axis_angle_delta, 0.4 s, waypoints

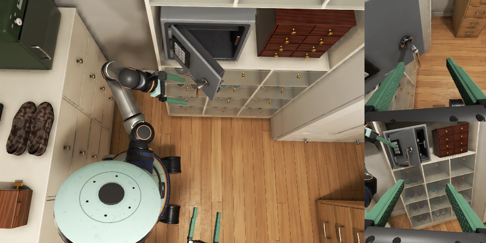R 324 -70 1002, 16 98 -7, 95 -18 -26, 80. L 225 374 1070, 77 7 -64, 10 -99 1, 80. Camera 232 30 1937, -1 25 -97, 100 3 0

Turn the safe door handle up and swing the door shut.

right position: 0.0 0.0 -3.0
left position: 0.0 0.0 -3.0
